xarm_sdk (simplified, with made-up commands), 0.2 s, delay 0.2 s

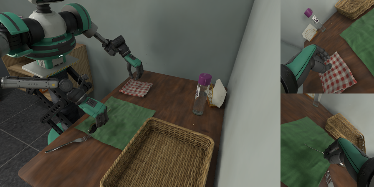R 522 -212 68, -2 10 -99, 98 19 0, 0, tips 15 43 124, 22 52 126, 4 51 124, -13 47 121, -28 49 109. L 500 140 115, 0 1 -100, -100 1 0, 16, tips 15 -31 124, 21 -63 126, 4 -62 125, -13 -63 122, -27 -65 110. Base. Camera 944 -634 589, -39 74 -55, 89 46 -2
right.set_servo_cartesian([521.8, -212.4, 68.0, 179.8, -6.0, 101.2])
right.set_gripper_position(0)
right.move_thumb(15.5, 43.1, 123.8)
right.move_index(21.6, 52.0, 126.1)
right.move_middle(4.1, 51.4, 124.2)
right.move_ring(-12.7, 46.8, 120.6)
right.move_little(-28.0, 49.0, 109.2)
left.set_servo_cartesian([500.3, 139.6, 114.5, -179.9, 0.3, -90.5])
left.set_gripper_position(142)
left.move_thumb(14.7, -31.5, 124.4)
left.move_index(20.7, -62.6, 125.5)
left.move_middle(4.2, -62.4, 125.0)
left.move_ring(-12.7, -62.7, 121.5)
left.move_little(-27.3, -64.9, 109.6)
base.move(0.0, 0.0, 0.0)

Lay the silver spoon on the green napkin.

right.set_servo_cartesian([497.4, -130.3, 50.3, 179.7, -6.4, 92.1])
right.move_thumb(16.5, 55.1, 119.1)
right.move_index(20.3, 41.5, 122.2)
right.move_middle(4.1, 50.0, 123.4)
right.move_ring(-11.7, 45.8, 120.7)
right.move_little(-27.9, 49.0, 109.2)
left.set_servo_cartesian([500.2, 139.6, 114.7, -179.9, 0.3, -90.5])
left.set_gripper_position(141)
left.move_thumb(14.6, -31.2, 124.2)
left.move_index(20.7, -61.8, 125.0)
left.move_middle(3.6, -63.1, 124.9)
left.move_ring(-12.6, -62.7, 121.5)
left.move_little(-27.2, -65.0, 109.6)
base.move(0.0, -0.2, 0.0)
